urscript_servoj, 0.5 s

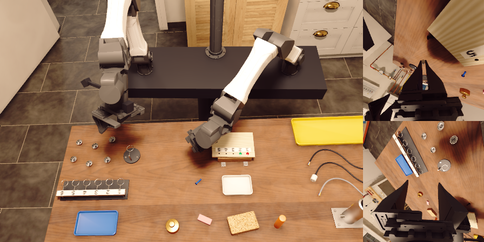R joints 3 5 96 53 97 -57, 440 -339 211, 44 -11 -89, -75 51 -43, 75. L joints 37 44 75 38 59 0, 400 -67 62, -5 -62 -79, 68 56 -48, 9. Camera 937 -18 1008, -54 -10 -83, -6 100 -7
servoj([0.0523, 0.0854, 1.6765, 0.9227, 1.7014, -0.9901]) # right
rq_move(2) # right
servoj([0.6465, 0.7727, 1.3079, 0.6608, 1.0248, -0.0032]) # left
rq_move(226) # left

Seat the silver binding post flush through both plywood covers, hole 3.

servoj([0.4819, 0.8102, 1.2607, 0.8347, 0.9397, 0.4772]) # left
rq_move(255) # left
